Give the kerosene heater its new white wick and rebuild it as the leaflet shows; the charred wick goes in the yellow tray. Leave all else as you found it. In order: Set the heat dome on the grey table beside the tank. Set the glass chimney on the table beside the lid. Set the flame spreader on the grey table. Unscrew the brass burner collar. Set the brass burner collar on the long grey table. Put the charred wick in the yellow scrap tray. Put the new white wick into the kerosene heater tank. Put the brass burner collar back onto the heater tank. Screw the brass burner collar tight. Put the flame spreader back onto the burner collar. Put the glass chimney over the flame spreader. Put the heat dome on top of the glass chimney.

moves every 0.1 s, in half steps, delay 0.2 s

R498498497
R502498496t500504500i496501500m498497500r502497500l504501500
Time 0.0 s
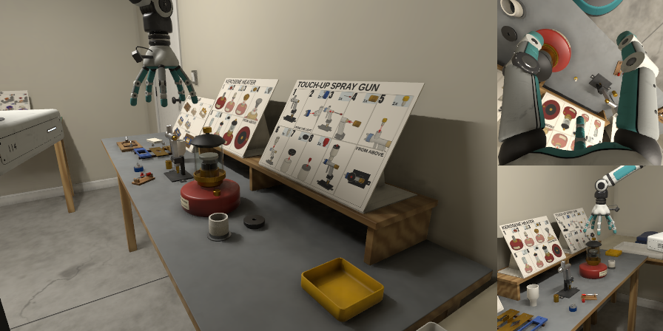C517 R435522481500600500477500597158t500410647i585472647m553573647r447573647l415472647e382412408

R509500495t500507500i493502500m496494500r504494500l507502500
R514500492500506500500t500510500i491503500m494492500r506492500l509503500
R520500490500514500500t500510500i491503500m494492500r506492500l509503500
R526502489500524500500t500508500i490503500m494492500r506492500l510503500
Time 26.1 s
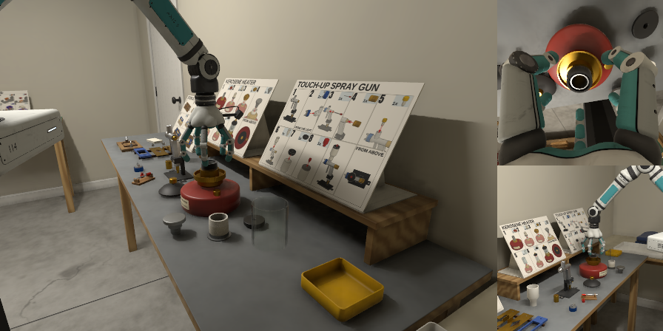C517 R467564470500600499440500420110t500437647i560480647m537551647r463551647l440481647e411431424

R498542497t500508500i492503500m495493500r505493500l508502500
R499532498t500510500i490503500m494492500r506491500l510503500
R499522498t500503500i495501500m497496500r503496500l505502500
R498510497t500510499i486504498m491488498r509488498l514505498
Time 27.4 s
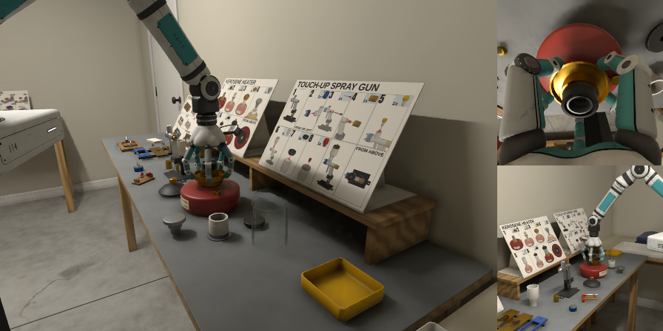C517 R467576470500600500456500410091t500447646i551484646m530544646r467542646l450482646e416436427

R498500497500396500500
R498500497500396500500
R498500497500396500500
R498500497500398500500
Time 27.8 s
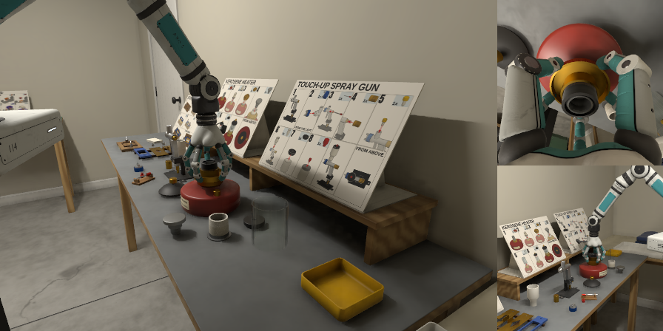C517 R467576470500600500540500408091t500447646i551483646m531543646r469543646l449484646e415436427

R498500497500398500500
R498500497500398500500
R498500497500398500500
R498502497498398501500t500520495i472511492m484474492r518476492
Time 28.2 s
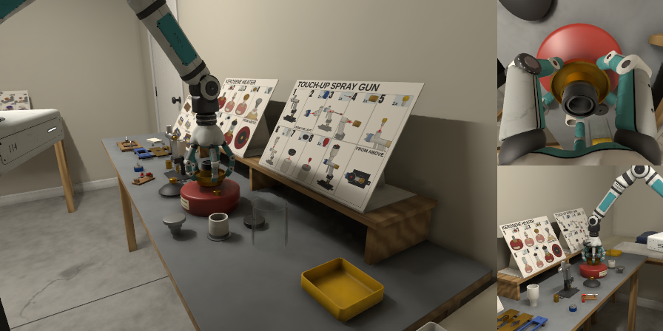C517 R467576470500600500589500454091t500447646i551483646m531543646r469543646l449484646e415436427

R498502497498396501500
R498502497500396500500
R498502497500398500500
R498502497500398500500
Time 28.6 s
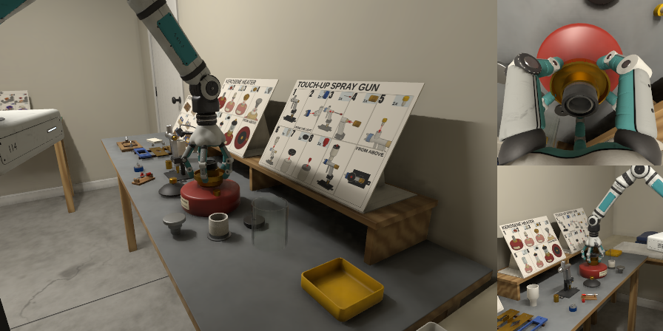C517 R467576470500600500592500539091t500447646i551483646m532543646r469543646l449484646e415436427

R498502497500398500500
R498502497498398501500
R498502497498398501500
R498502497500398500500
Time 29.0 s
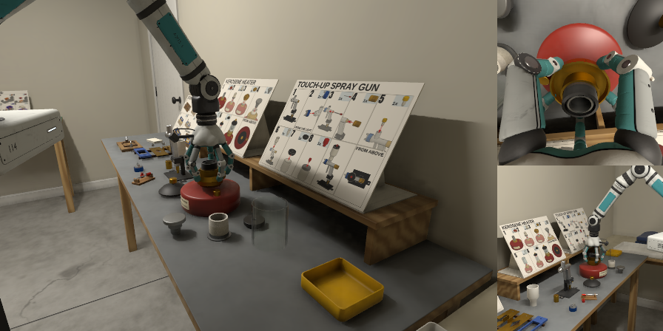C517 R467576470500600500547500588091t500447646i551483646m532543646r469543646l450484646e415436427

R498502497500398500500
R498502497500396500500i472512492
R498502497500396500500
R498502497499398498500
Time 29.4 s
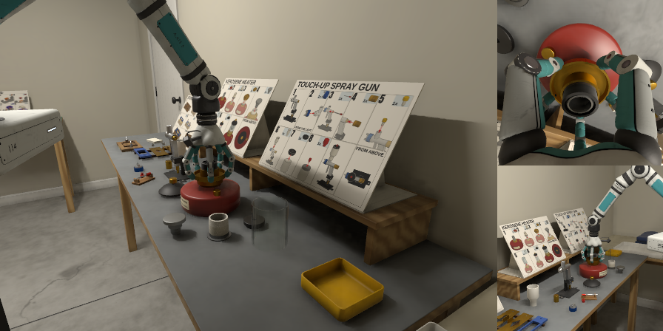C517 R467576470500600500471500596091t500447646i551483646m532543646r469543646l450484646e416436427

R498502497499398498500
R498502497500398500500
R498502497500398500500
R498502497500398500500
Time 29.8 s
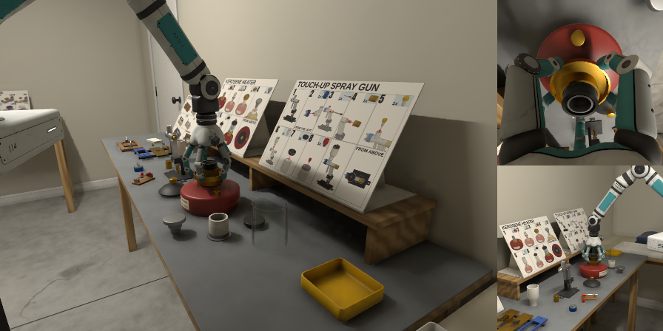C517 R467576470500600500408500539091t500447646i551484646m532543646r469543646l450484646e415436427

R498502497500400500500t500515497i478509495m487480495r514481495l522507495
R498502497500418500500t500505499i492503499m496493499r505493499l508502499
R498504497500442500500t500499500i500500501m500500501r500500501l500500501
R498504497500468500500i501500500m501500500r500501500l499500500
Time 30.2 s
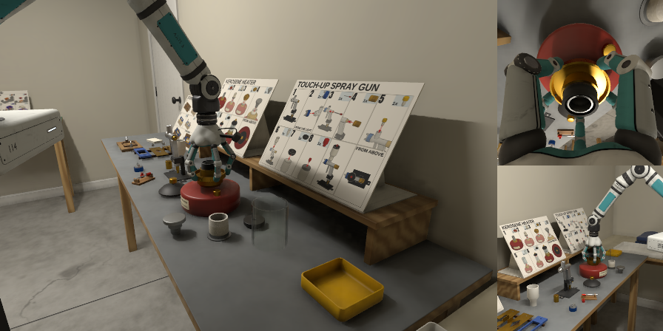C517 R467576470500600500403500475091t500447646i551483646m532544646r469543646l449484646e416436427

Rt500499500m501500500
Rr500500499l499500500
Rt500497500i502499500m501502500r499502500l498499500
Rt500495500i504498500m502504500r497504500l495499500
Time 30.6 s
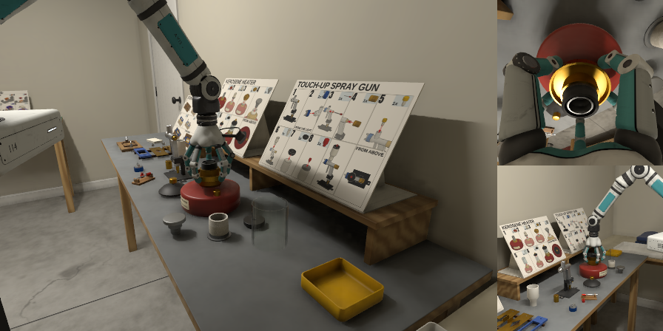C517 R467577470500600499410499456095t500445646i553483646m533545647r467545646l447483646e416437427

Ri505498500l496499500
R499496498502502499500t500498500i503499500m501502500r499502500l498499500
R499494498502514499500i501500500
R498494497500534500500
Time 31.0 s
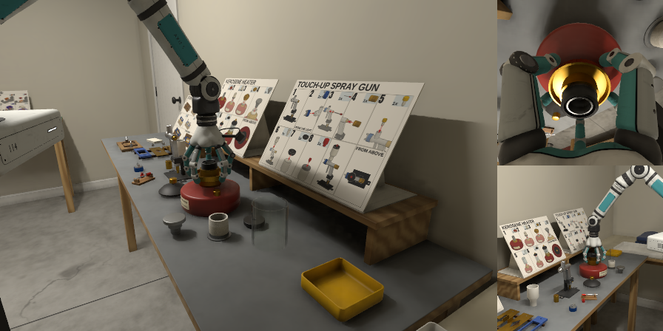C517 R467577470500600500410500457103t500440646i557481646m535548647r465548646l443482647e416437427

R498496497500564500500
R499498498500588500500
R499498498500598500500
R499498498500602500500
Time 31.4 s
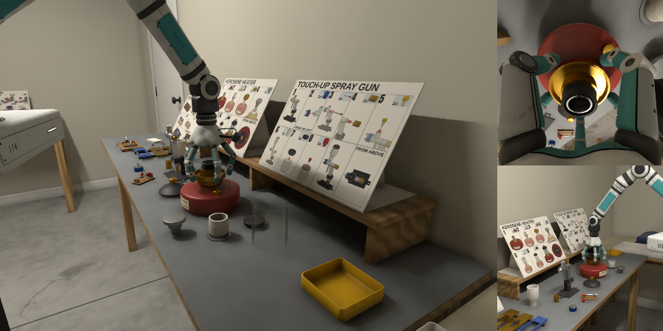C517 R467576470500600500400500501104t500440646i557481646m535548647r465548646l444481647e415436427

R499498498500602500500
R499498498500600500500
R498498497500600500500
R498498497500602500500
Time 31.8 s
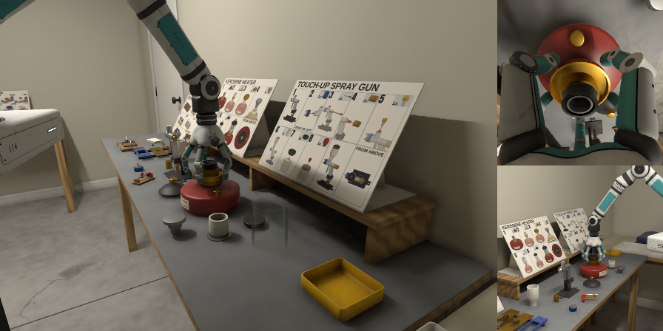C517 R467576470500600500423500564104t500440646i557481646m535548647r465548646l444481647e415436427

R499498498500602500500
R499498498500600500500
R499498498500600500500
R499498498500602500500
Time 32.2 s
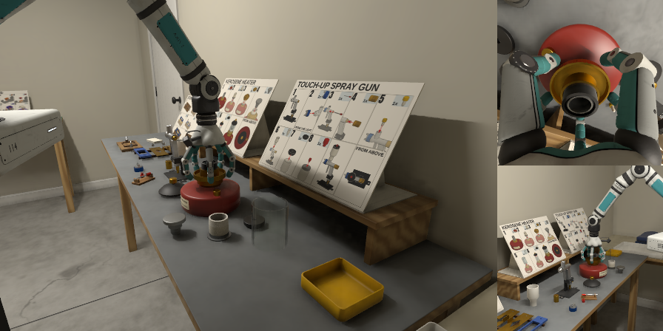C517 R467576470500600500491500600104t500440646i557481646m535548647r465548646l444481647e415436427

R498498497500602500500
R498498497500600500500
R499498498500600500500
R499498498500602500500
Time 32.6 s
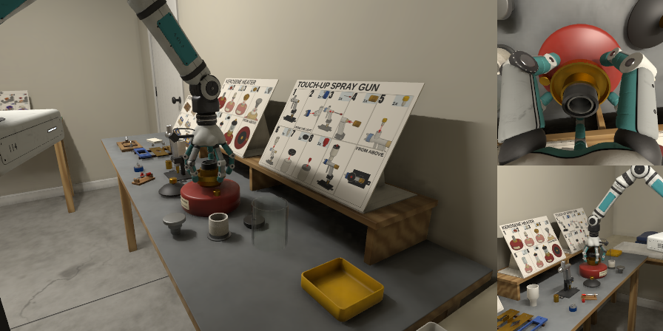C517 R467576470500600500564500577104t500440646i557481646m535548647r465548646l444481647e415436427

R499498498502596499500t500503500i498501500m499498500r501498500l502501500
R498498497502576499500t500505500i495502500m497496500r503495500l505502500
R500498496500552500500t500505500
R501498497500526500500t500505500i495501500m497496500r503496500l505502500
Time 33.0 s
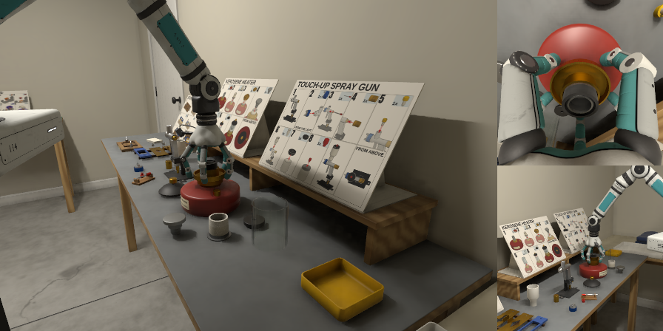C517 R467576470500600500599500514101t500442646i556482646m535548647r466548646l444482647e415436427

R499498498t500505500i499500500m497496500r503496500l505502500
Rt500502500i497502500m498497500r502497500l503501500
Rt500510499i484506498m491487498r509487498l515505498
R499498498500494500500t500519496i472510493m483477493r516477493l526508493
R499498498500480500500t500524494i467511490m480472490r520473490l532510490
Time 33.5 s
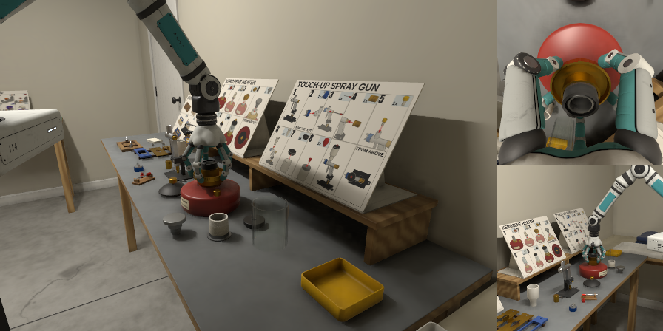C517 R467576470500600500600500497094t500445646i554482647m533545647r468544646l449483647e415436427

R499498498500460500500i468511491m481473491
R498496497500432500500t500522495m482473491r520475491l530510491
R498496497500408500500i470510491m483473491
R499498498500400500500l529510491
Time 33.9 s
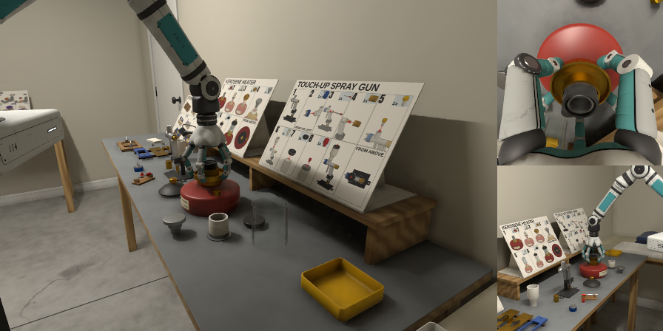C517 R467576470500600500598500520090t500447646i551483646m531544646r468542646l450484646e416436427

R498498497500398500500
R498496497500398500500t500521495i471510492m483474492r519476492
R498498497500400500500
R496498498500400500500
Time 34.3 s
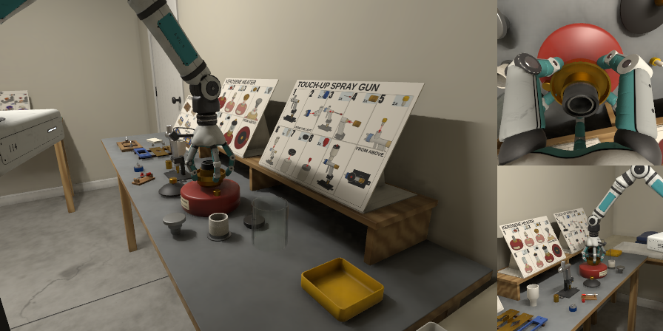C517 R467576470500600500564500577090t500447646i552483646m531544646r469542646l450484646e416436427

R496498498500398500500
R498498497500398500500m484474492l528509492
R498498497500398500500
R498498497500400500500
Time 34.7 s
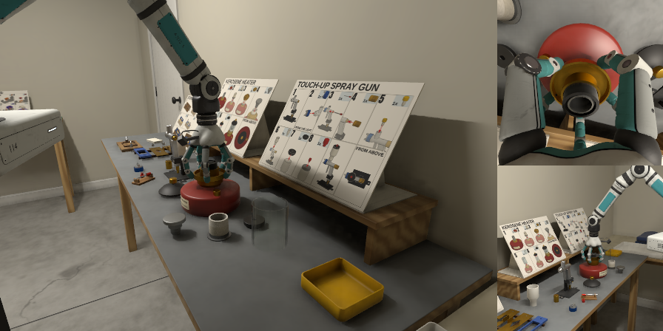C517 R467576470500600500492500600090t500447646i552483646m531544646r469543646l450484646e415436427

R498498497500400500500
R497498495500398500500
R497498495500398500500
R497498495500398500500
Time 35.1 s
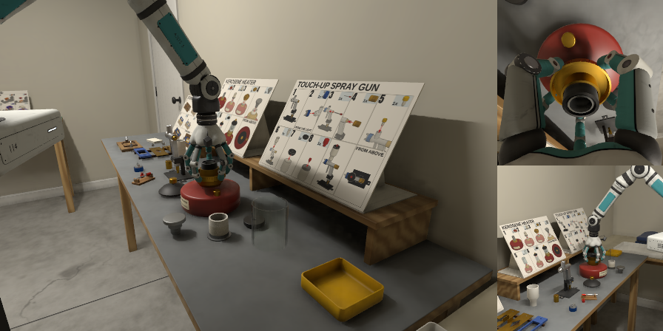C517 R467576470500600500424500565090t500447646i552483646m531544646r469543646l450484646e415436427

R497498495500398500500
R497498495500410500500t500512498i484506497m491485497r511486497l516505497
R497498495500430500500t500501500i498501500m499499500r501499500l502501500
R500498496500452500500t500499500i501500500m500501500r500501500l499500500
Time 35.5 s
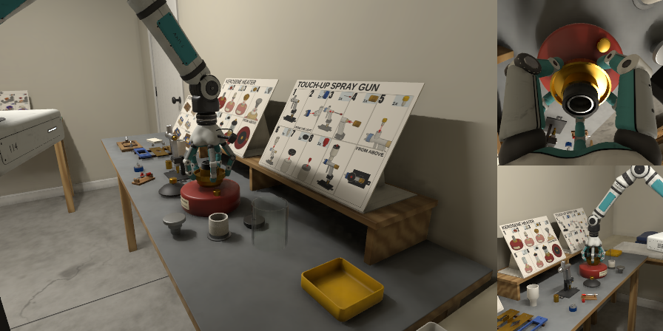C517 R467576470500600500401500484090t500447646i551483646m531544646r469542646l450484646e415436427

R500500496500478500500m501501500r500501500
Rt500500499i501500500
Rt500499500m501500500r500501500l500501500
Rt500496500i504499500m503503500r498503500l497499500
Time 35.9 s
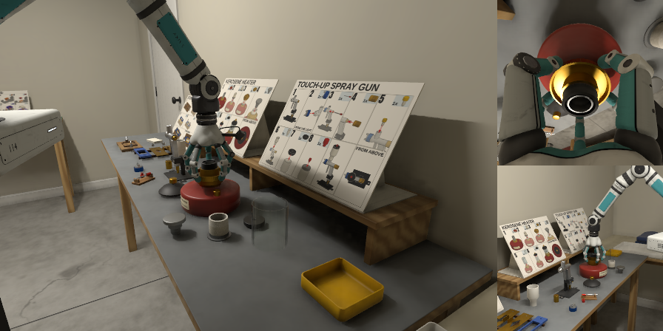C517 R467576470500600500410500456095t500445646i553482646m532546646r467544646l448483647e415436427

R498498497t500495501r498505500l495498500
Rt500497500m502502500r498504500l495498500
R499496498500508500500t500499500i501500500r499502500l497499500
R499496498500522500500l499500500
R499496498500544500500l501500500
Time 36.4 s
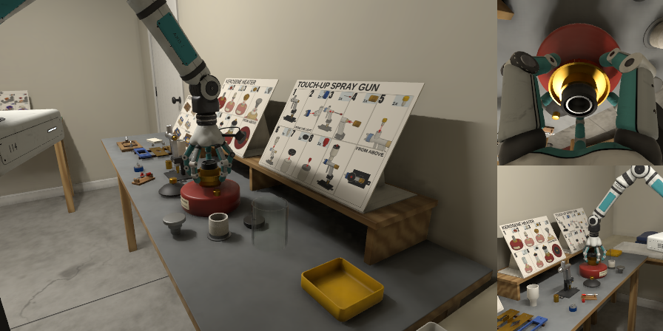C517 R467576470500600500410500456103t500440646i556482646m534548647r465548646l444482647e415436427

R499496498500574500500
R499498498500594500500
R499498498500600500500
R499498498500602500500
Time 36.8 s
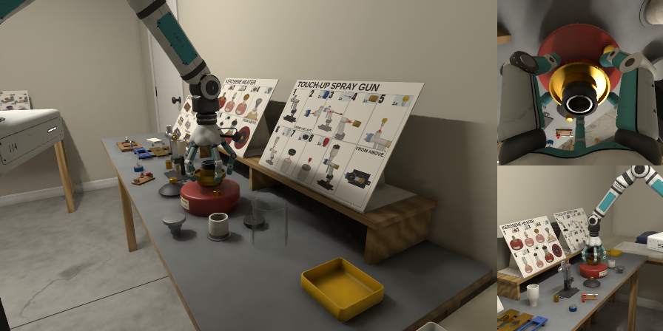C517 R467576470500600500401500490103t500440646i557482646m535548647r465548646l443481647e415436427

R498498497500602500500
R498498497500602500500
R499498498500602500500
R499498498500600500500
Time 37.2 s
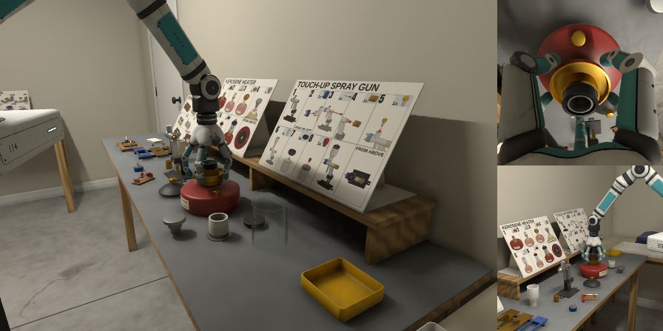C517 R467576470500600500422500563103t500440646i557482646m535548647r465548646l443481647e415436427

R499498498500600500500
R498498497500602500500
R498498497500602500500
R499498498500600500500
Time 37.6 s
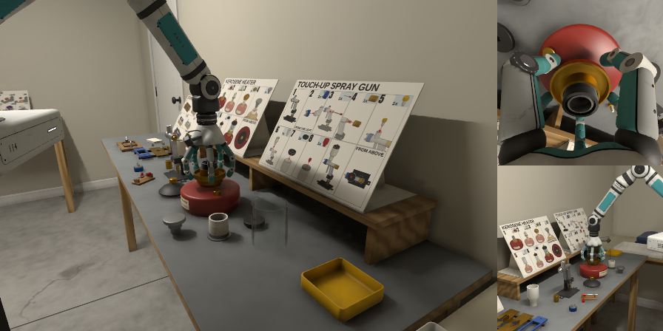C517 R467576470500600500499500600103t500440646i557482646m535548647r465548646l443481647e415436427

R499498498500600500500
R499498498500602500500
R498498497500602500500
R498498497500600500500t500501500i499500500m500499500
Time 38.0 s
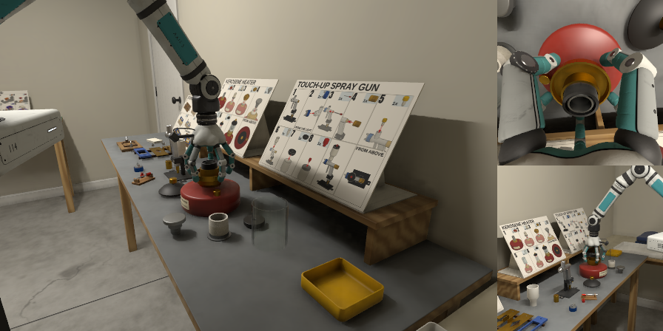C517 R467576470500600500562500578103t500440646i557482646m535548647r465548646l443481647e415436427

R499496498500588500500t500504500i496501500m498497500r502497500l504502500
R499496498500568500500t500505500i495502500m497496500r503496500l505502500
R499498498502540499500t500505500i495502500m497496500r503496500
R499498498502516499500t500505500i499500500m497496500r503496500l505502500
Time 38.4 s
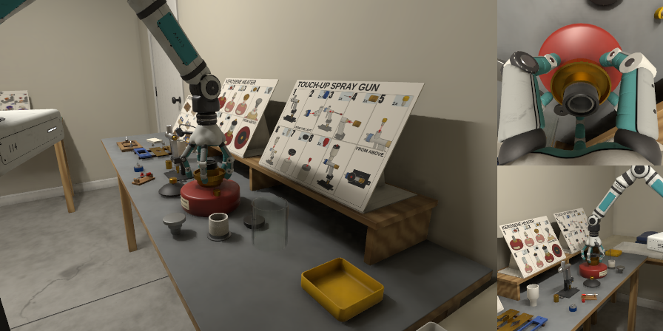C517 R467576470500600500600501509100t500443646i555482646m534547647r466547646l445482647e415436427

Rt500500501m500499500r503496500l505502500
Rt500501500i498501500m499499500r501499500l501500500
Rt500510498i485505498m491488498r508489498l513504498
R498498497500490500500t500520496i473509494m484478494r515479494l525508494
